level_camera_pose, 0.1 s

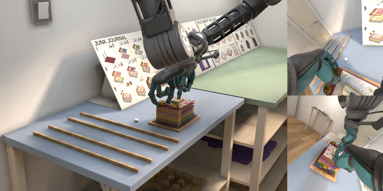R 154 418 1268, -9 99 -13, -58 -16 -80, 0, tips 33 78 95, 29 110 121, 5 40 64, -10 38 59. L 67 407 1164, 0 100 1, 94 0 33, 29, tips 15 -25 124, 24 -69 126, 6 -69 125, -10 -41 66. Base. Camera 496, 0 32 95, 100 0 0
R539605567491599487442484420000t500500500i500500500m500500500r500500500 L517602541500600501594500533029t500500500i500500500m500500500r500500500 B500500500

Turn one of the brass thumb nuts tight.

R539606567492599488442486420000i500493502r500499500 L517602541500600500594500534029
